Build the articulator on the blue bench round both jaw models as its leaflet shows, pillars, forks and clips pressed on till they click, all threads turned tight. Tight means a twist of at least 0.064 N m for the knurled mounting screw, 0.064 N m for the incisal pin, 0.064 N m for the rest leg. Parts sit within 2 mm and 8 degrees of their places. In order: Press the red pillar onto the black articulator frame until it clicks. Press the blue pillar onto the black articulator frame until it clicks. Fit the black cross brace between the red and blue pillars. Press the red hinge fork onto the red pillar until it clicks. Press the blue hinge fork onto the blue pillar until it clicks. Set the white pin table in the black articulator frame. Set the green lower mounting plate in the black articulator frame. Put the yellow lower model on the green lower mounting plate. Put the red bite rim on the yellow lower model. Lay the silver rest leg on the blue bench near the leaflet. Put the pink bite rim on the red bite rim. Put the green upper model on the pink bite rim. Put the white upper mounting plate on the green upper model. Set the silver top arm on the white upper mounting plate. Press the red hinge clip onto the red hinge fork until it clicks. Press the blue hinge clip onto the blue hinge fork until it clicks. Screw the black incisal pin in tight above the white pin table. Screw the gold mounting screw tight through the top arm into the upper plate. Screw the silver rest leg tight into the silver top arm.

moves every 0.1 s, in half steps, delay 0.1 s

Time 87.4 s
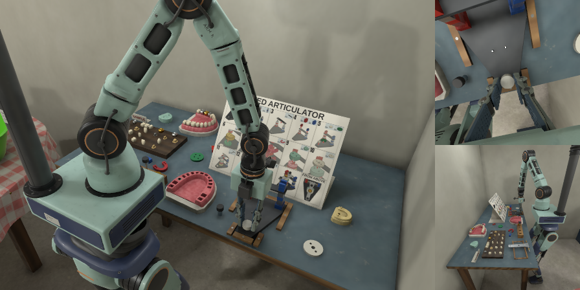C534 R524674411500600500588500453029e488524416

R500508500
R500508500
R501508502
R500508500
R500508500
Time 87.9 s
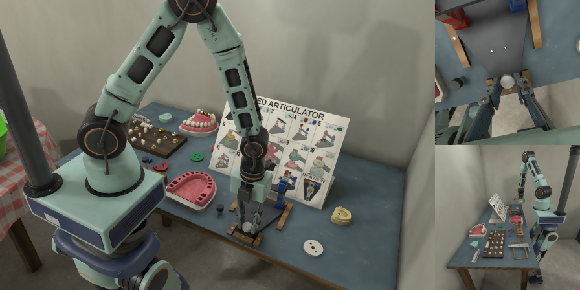C534 R524676411500600500588500453029e490525416

hold
hold
hold
R500500500500500500513
hold
R500502500
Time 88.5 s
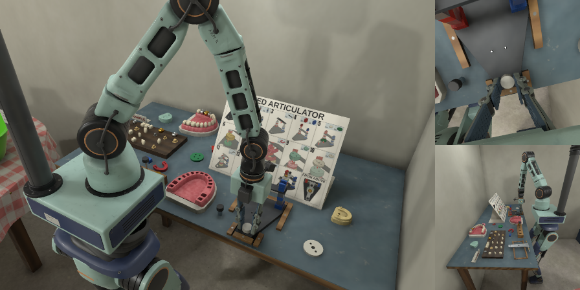C534 R524677411500600500588500453029e490526416

hold
hold
hold
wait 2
R500480500
R498458504
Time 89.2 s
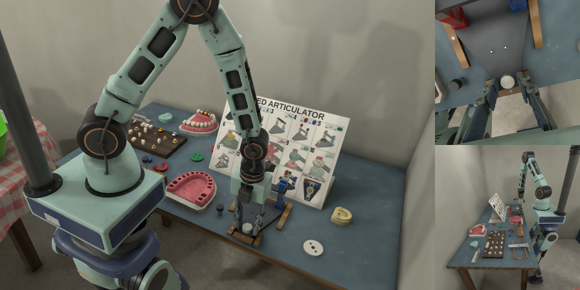C534 R524676411500600500588500453042e491526415

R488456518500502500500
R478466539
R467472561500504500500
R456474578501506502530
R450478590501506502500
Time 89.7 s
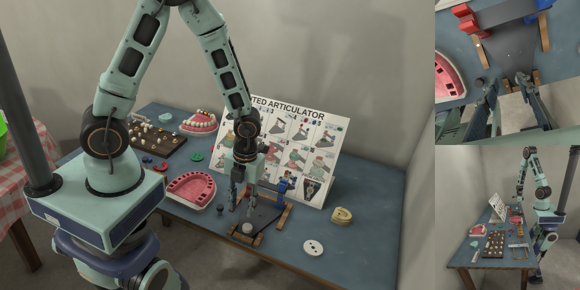C534 R520667419500600500587500451042e479519420

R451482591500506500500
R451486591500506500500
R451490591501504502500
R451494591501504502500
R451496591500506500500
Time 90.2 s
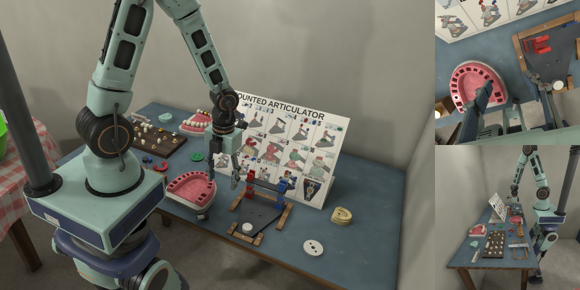C534 R504662446500600500584500446072e466515431

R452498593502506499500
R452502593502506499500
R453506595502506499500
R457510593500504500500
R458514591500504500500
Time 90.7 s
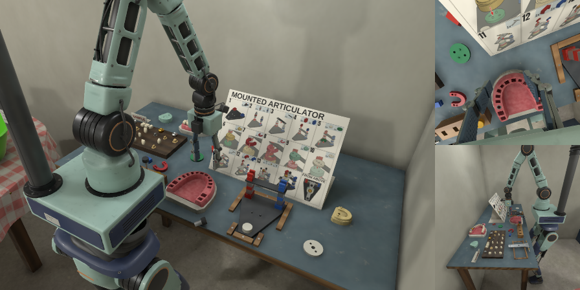C534 R492662469501600499581498442072e457516442

R459520593503504501500
R465526591503504501500
R475528587504504502500
R486528575
R497522553
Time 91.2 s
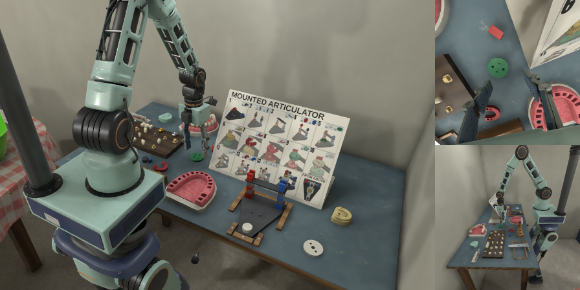C534 R481669497501600499579499439072e454523459

R500512529
R500504510
hold
hold
R502518499501498502500
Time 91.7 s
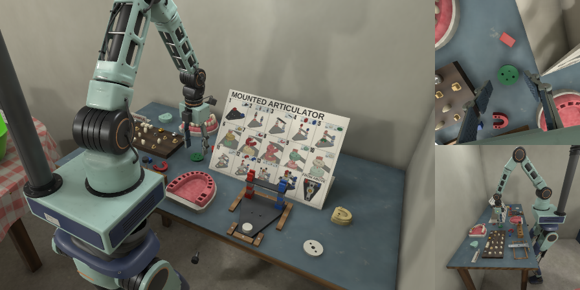C534 R481671502500600500579500439072e454527464

R504536499
R504540499
R500532500
R500518500
hold
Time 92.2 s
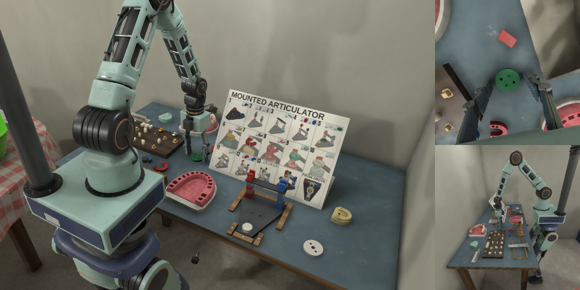C534 R482680502500600500580500439072e458532468

hold
R500500500500500500478
hold
hold
hold
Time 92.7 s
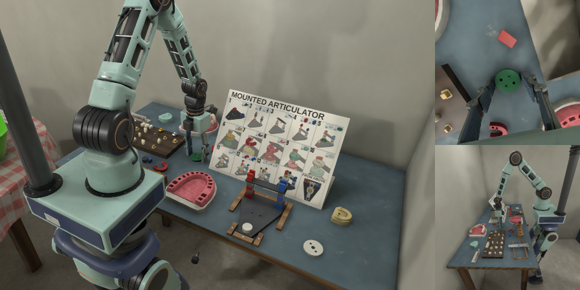C534 R482680502500600500580501439056e459532468

hold
hold
R500500500500500500496
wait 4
R501478497e487486487
R502454492500498500500e478470471
R502442467500494500500
R506444438498492501500
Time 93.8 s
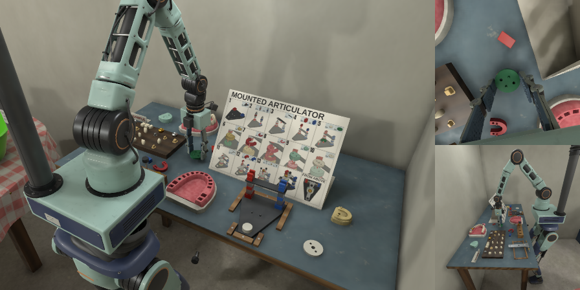C534 R482675501500600501580501440053e456529465

R513452416498488501500
R521462406497486502500
R529472400498486501500
R538480399498484501500
R543488400497482499500
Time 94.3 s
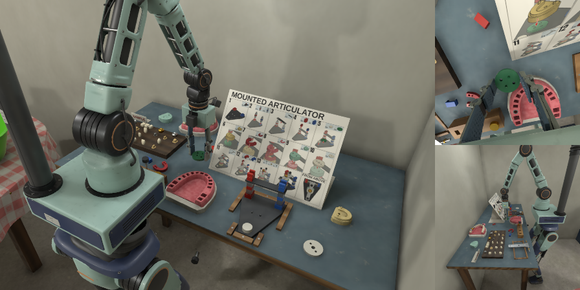C534 R487663479499600500586501449053e456517446

R547494402497484499500
R550498403500484500500
R555502402500482500500
R557506406500480500500
R561512412499478498500
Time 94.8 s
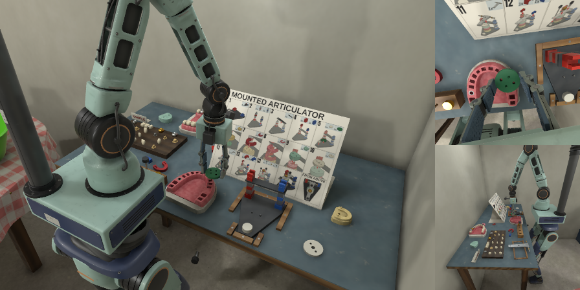C534 R500661452498600501593502464053e463514431

R572520422499474498500
R579526432497472499500
R584534443497470499500
R584538453498468497500
R572536463499474496500
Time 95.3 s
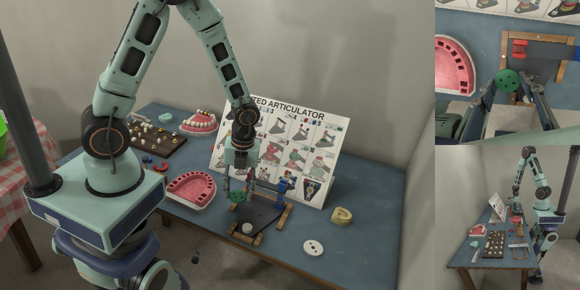C534 R518666433498600501599502486053e480520424

R552526477501480497500
R528514488
hold
hold
R498498501499500498500
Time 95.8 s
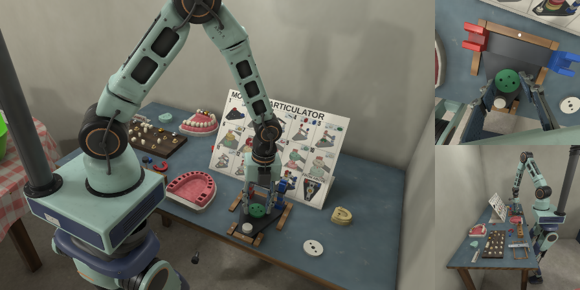C534 R532673425499600501600501504053e490526420

hold
hold
R500500500
hold
R500506500
R500510500502500499500
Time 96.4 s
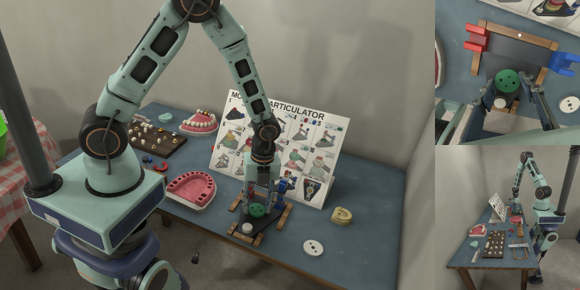C534 R532673425500600500600500504053e490526421

R500510500
R498508501
R498508501
R500510500
R500510500
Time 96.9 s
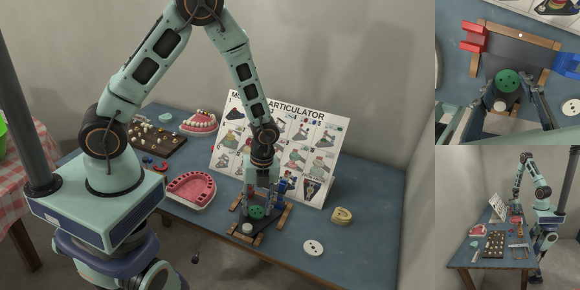C534 R532676426500600501600500504053e492527420

R500506500
R500504500
hold
hold
R500500500500500500513
hold
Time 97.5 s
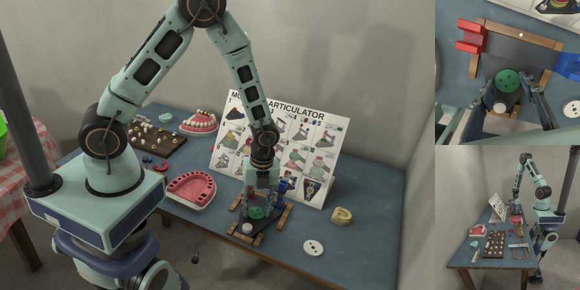C534 R532677426500600501600500504053e493528420

hold
hold
hold
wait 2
R500476500
R503456498500498500500
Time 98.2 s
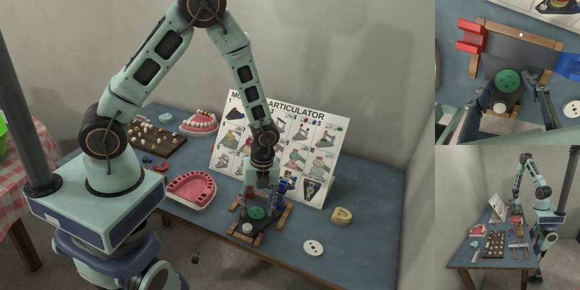C534 R532677426500600501600500504066e493528420

R517462486500494500500
R538480474500488500510
R563492469500480500500
R582494468499472498500
R595492479499464498500e540530485
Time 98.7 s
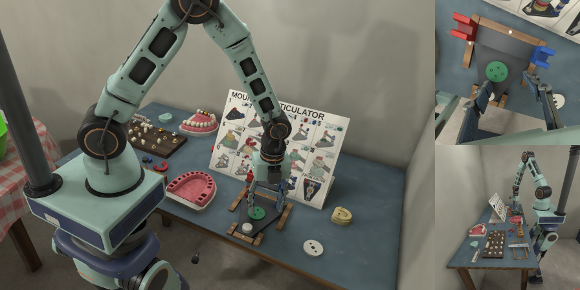C534 R540669421500600501599500513076e491526416

R601490492499458498500e541534489
R603490502499458498500
R601490506501458497500
R603492510501454497500
R601496513501454497500
